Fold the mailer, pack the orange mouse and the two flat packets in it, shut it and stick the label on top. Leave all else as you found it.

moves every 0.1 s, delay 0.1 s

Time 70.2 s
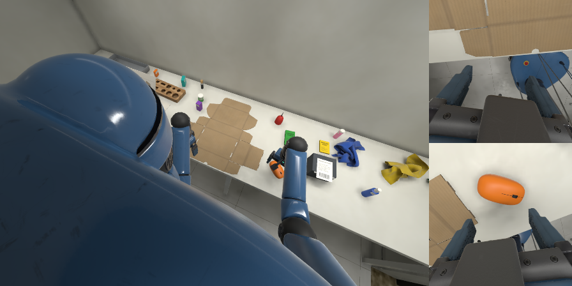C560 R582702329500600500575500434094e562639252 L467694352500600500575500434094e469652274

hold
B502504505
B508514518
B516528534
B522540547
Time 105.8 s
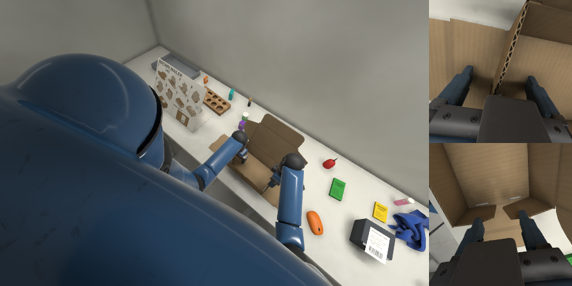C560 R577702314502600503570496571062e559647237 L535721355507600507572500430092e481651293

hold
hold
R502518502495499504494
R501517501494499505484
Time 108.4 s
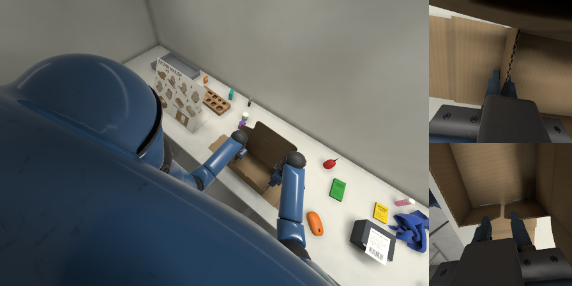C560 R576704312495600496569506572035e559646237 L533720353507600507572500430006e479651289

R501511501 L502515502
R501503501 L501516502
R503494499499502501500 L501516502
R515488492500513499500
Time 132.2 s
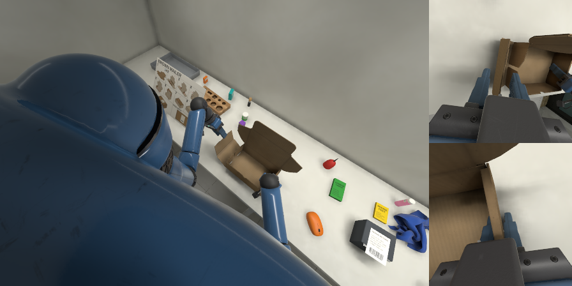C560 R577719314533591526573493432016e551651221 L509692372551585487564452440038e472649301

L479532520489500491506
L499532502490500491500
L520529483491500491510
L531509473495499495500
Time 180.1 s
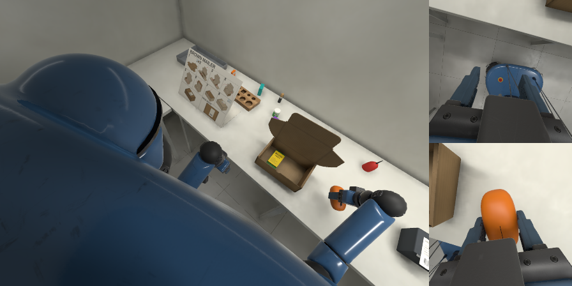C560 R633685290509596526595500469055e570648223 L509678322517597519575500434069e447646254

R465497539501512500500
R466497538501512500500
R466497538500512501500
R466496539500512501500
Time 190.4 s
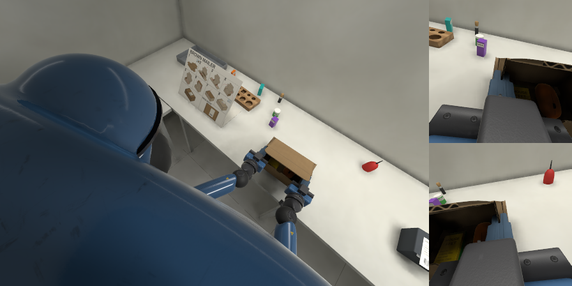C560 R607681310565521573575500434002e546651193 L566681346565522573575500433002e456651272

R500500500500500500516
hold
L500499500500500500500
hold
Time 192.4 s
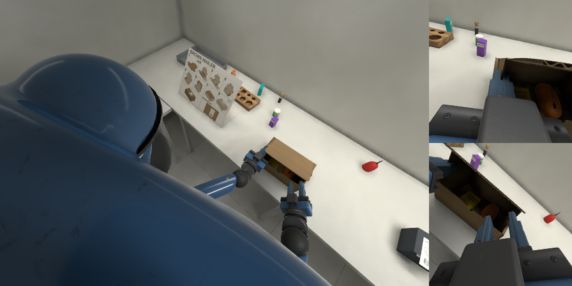C560 R585666298538536585575434495033e540644171 L566682346565521573575500433002e456651272

R484486499481481480500
R481484504480481480500
R477484511482482481500
R475488522487487486500
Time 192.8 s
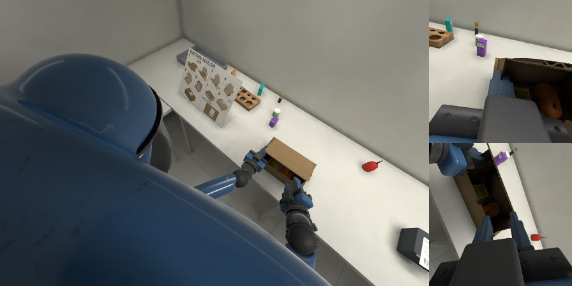C560 R575659299526552581545419538033e544646176 L566681346565521573575500433002e457651273

R475493533495495494500
R475495540
R474496542501500500497
R481502542
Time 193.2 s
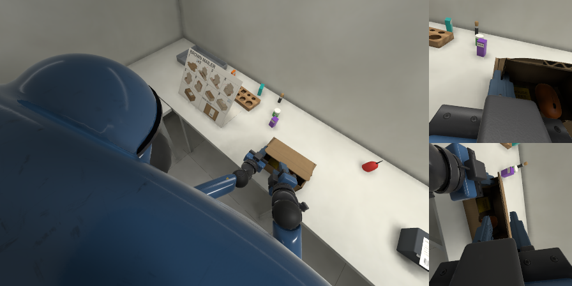C560 R564656316526554580539418543033e550651193 L566681346565522573575500433002e456651272

R492512542500500500496
R499512530
R501505512501499500496
R501501501
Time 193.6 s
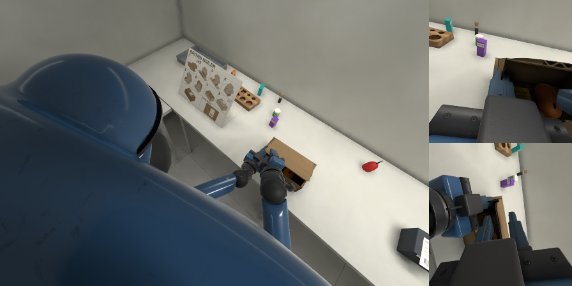C560 R562660328526554580538418543025e550652205 L566682346565521573574500433002e456651272

R500500499500500500496
R500500499
R500500500500500500496
hold
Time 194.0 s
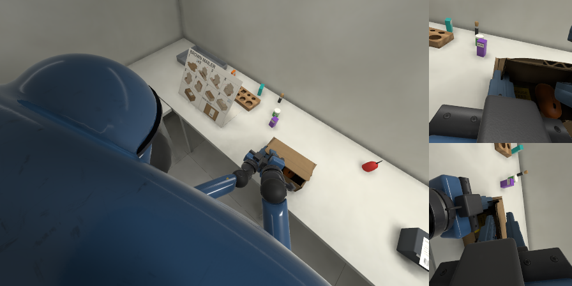C560 R562660329526554580538418543017e550652205 L566681346565521573575500433002e456651273

R500500500500500500496
hold
R500500499500500500496
hold
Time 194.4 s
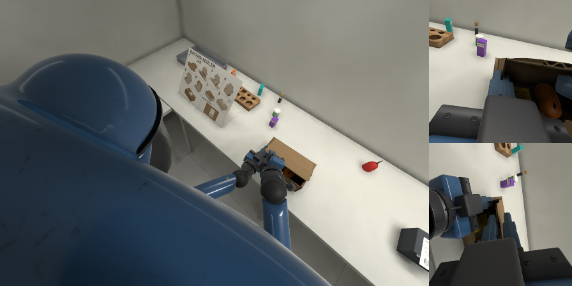C560 R562660329526554580538418543009e550652205 L566681346565521573575500433002e456651272

R500499500500500500497
hold
R500499500500500500497
hold
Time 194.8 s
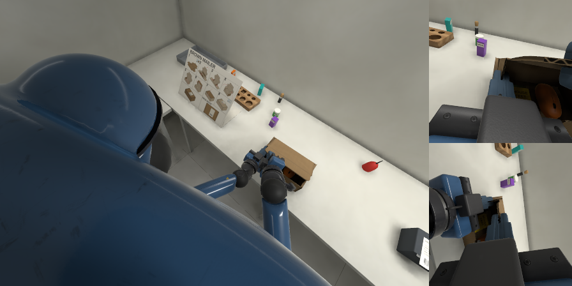C560 R562660328526554580538418543002e550652205 L566681346565522573575500433002e456651272

hold
R500499500500500500505
hold
hold
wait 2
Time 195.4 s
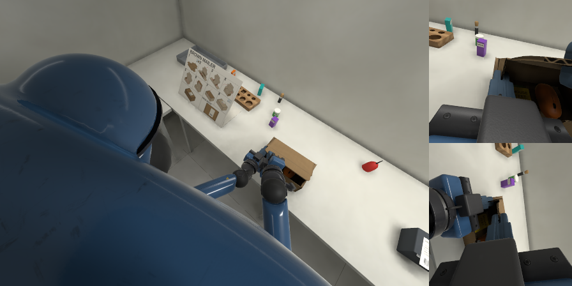C560 R562660328525554580538418543002e550652205 L566681346565522573575500433002e456651272

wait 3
R501500500
hold
hold
L500499500500500500516
L498497498498500500524
L485492488495501500500
L472487479493501500525
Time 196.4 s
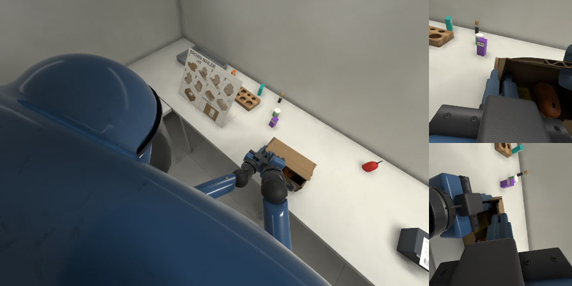C560 R562660328526554580538418543002e550652205 L563680344565525572574498433024e453650271

L476489487490501500500
L487492501488502500500
L492493508487502500500
L493493509486502500500
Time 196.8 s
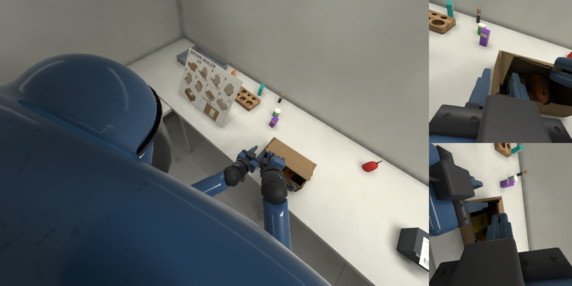C560 R562660329526554580538418543002e551652205 L556676342567535566573488433035e447648267

R500501500500500500500 L493493508486502500500
R500501500 L493493509485503501509
L494493512483505501500
L495492514482507501500
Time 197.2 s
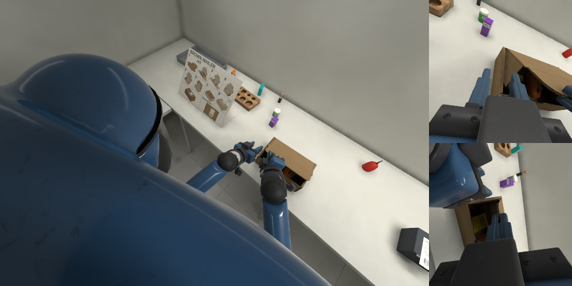C560 R562660328526554580538418543002e550652205 L552673347569551551570471434035e453649263

L498491516481509501520
L510494521482517501500
L523498526484527502518
L530499528488533501500
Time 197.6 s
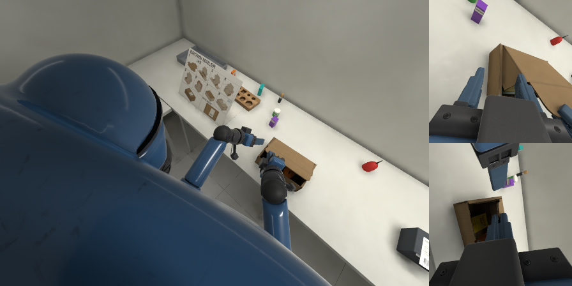C560 R562660329526554580538418543002e550652205 L555670355576561522556456430062e465651272

L532499527490534501510
L529499523492530501500
L524499519494525500500
L522500516494522500505
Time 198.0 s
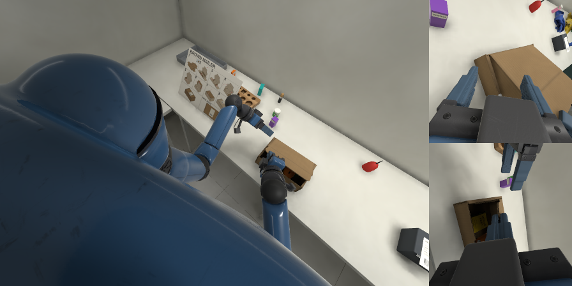C560 R562660328526554580538418543002e550652204 L568670366575562476519446418076e484646306

R500500500 L522503511495518501500
L524509505496514501500
L525513501497512501500
L526517493498509500500
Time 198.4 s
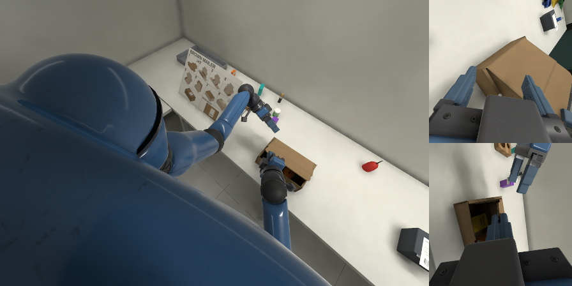C560 R562660328526554580538418543002e550652205 L578673370565559453497439420081e498632327

L528525482499504500497
L524528477499499502500
L513524479498496503494
L505517485497496503500
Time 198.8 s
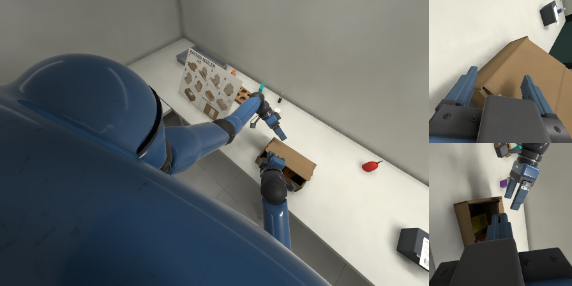C560 R562660328526554580538418543002e550652205 L589684362562559448495437423075e507625330

L501510491497496503500
L499504496498497502500
L499501498499499501500
hold
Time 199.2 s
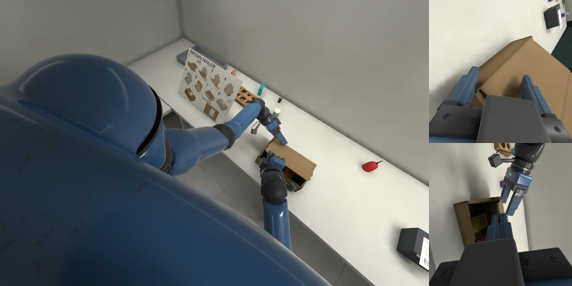C560 R562660328526554580538418543002e550652205 L590686359563559449500435424075e507627328

hold
R500505499509501492500
R498510497518501484500
R498512496519500483500
R499509498515500486500
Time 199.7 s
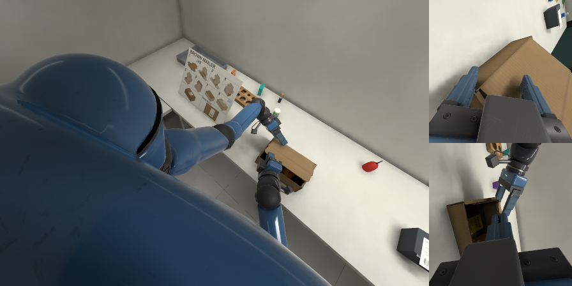C560 R562663327533535588525407528002e552651196 L590686359563559449500435424075e507627328

R500508500513500488500
R500507501513501488505
R500508501513501488500
R501507502513500488500
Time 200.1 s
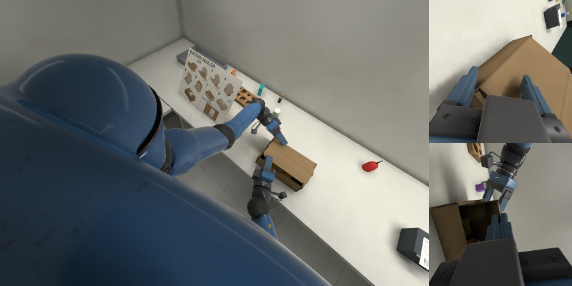C560 R561665327537513592510401510002e552651194 L590686359563559449500435424075e507626328

R502507503512500488500
R501507503512501488500
R502511504510500490500
R504516506507500493500
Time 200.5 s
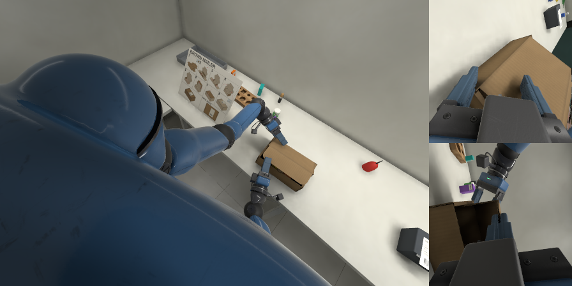C560 R561669327537489592492401491002e552651197 L590686359563559449500435424075e507626328

R507520509503500497500
R510521513
R513520516497500502505
R514516518495500504505
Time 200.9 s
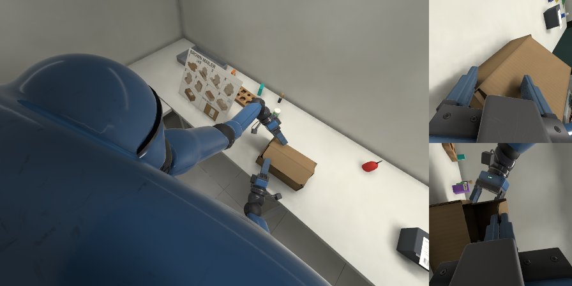C560 R563675329535478591484403482006e551652206 L590686360563559450500435424076e508626329

R513511516495500505505
R508507511496500504505
R504503506497499503505
R502502504498499502505
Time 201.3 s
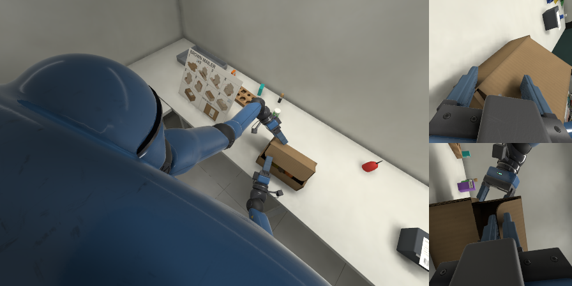C560 R567680334536482591487402486013e550652210 L590685360563558449500434425075e507626329

hold
hold
hold
R502503503493500507513
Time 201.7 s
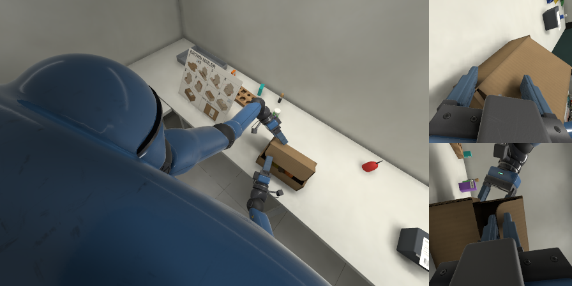C560 R567680334536482592487402486013e550652210 L590685360563558449500434425075e507626329

R501506502487500512500
R499505500486500513500
R499504500486500512509
R500503501488499511500
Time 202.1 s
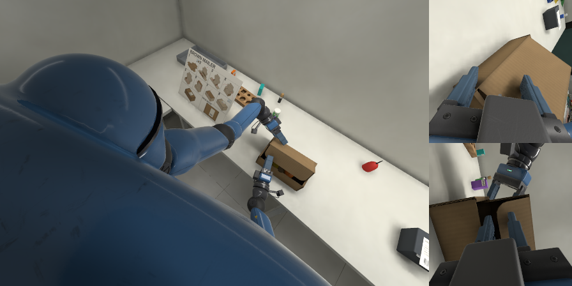C560 R568682334538500593500400500026e550652205 L590686359563558449500434425075e507626329

R500501502489499510500
R501501502489500510500
R500501502489500510500
R501501502489500511500
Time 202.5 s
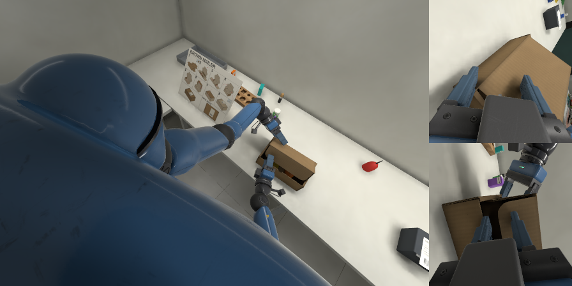C560 R567683334535525590518404520036e550652203 L590686359563559449500434425075e507626329

R501500502488500511500
R500499502486500512500
R499500502486499513503
R497507499485499514500 L498504498504503500500
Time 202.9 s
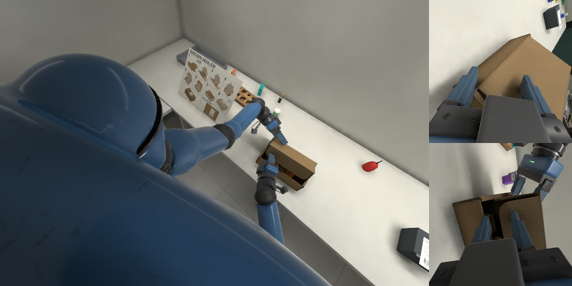C560 R567683334531544584532412535035e550652205 L590686359563559449500434425075e507627329

R494516495484500514504 L497505497509506499500
R492520494485500513500 L496505496511507500500
R492519493488499511500 L496505496512508501497
R492508492493499506500 L497505497511508501500
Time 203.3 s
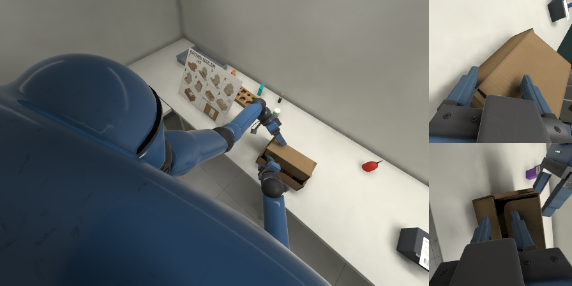C560 R565689331518569571549432554039e550652210 L589687358559565452493445417075e506630325

R491494491497500502491 L497505498510507500496
R494479491 L497506498508506500500
R499470493499500501480 L497506498506504501500
R510470505493502503500 L498504499504502501500
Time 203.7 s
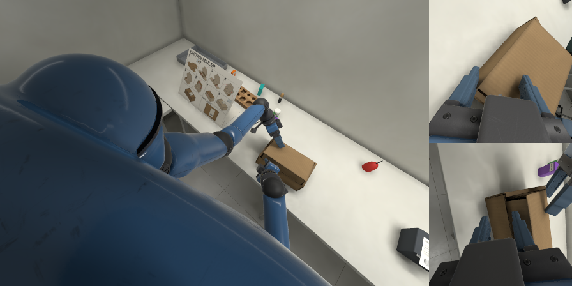C560 R562686327515572568551436557039e550652208 L588688358555570455486455412071e506631323

R522476518487504505500
R526488521489503504500
R524501518
R516513510
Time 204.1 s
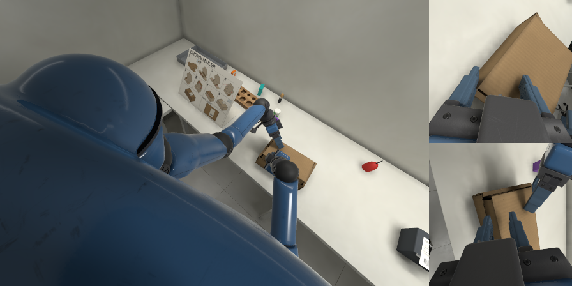C560 R569676332513581557556447563022e552650223 L588688358554572457484458411071e506631323

R507520503
R502522500
R500522500 L500500499
R500515501
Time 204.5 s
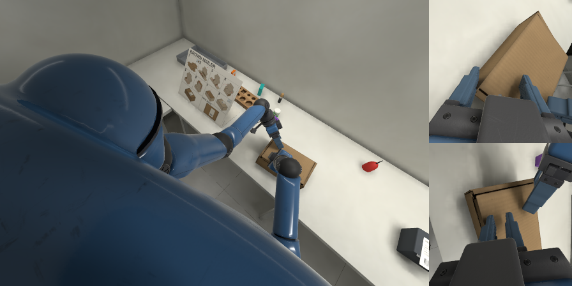C560 R574685335513582556557447563020e553650224 L588689358554572457484458410071e506631323

hold
hold
R499481499 L498486507
R500464495501501501503 L495472513
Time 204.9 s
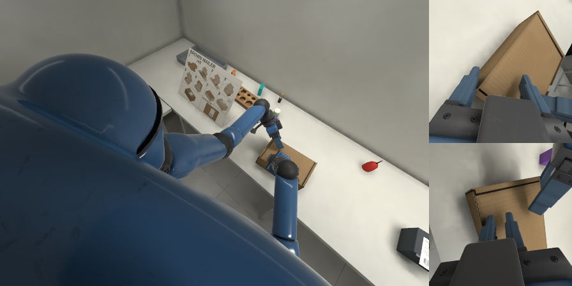C560 R573687335513582556557447563019e553650224 L587688358554572457484458411071e506631323

R513472483504509506500 L490467514
R528490470506517512500 L487470511501502501491
R535498465508520514500 L493477502508507504500
R536500464508520514504 L501483494516512508483
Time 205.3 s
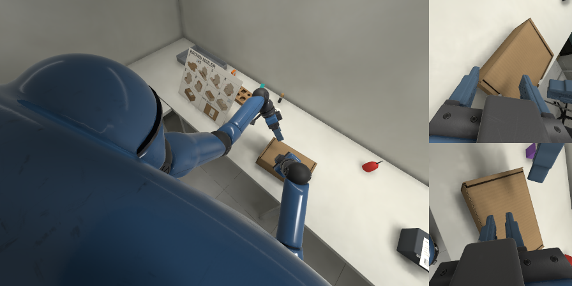C560 R582677326513579559572451549021e553651215 L583675363552574457483460410071e505631324

R537500464508520515500 L504487490519515510500
R537500464508521515500 L505488490519516510491
R536500464508521514500 L504488491519515510500
R535500465508521514503 L503487491519515510491
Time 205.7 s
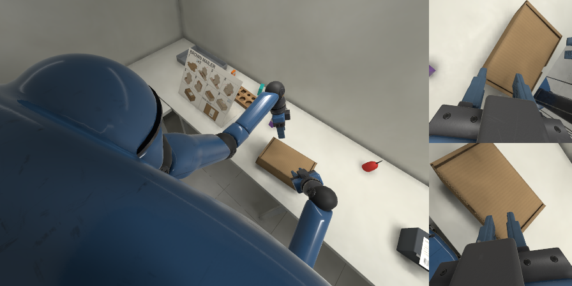C560 R597677310515575565593467517023e548652204 L585669360532591472466483408045e511630319

R535499465508521514500 L503487491520515510500
R536500464507521515500 L503487491520515509492
R537500464507520515500 L503487491519515510500
R537500465508520514503 L504488491518514510500
